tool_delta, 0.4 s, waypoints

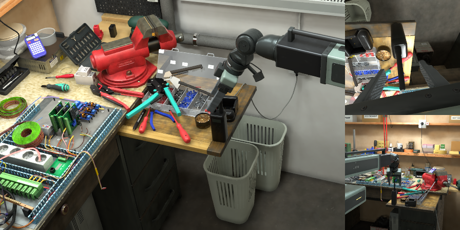R -1 1086 1412, -48 87 11, -22 0 -97, 75. Camera 1255, -8 62 78, 99 12 0

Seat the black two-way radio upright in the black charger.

R483499462509470512500
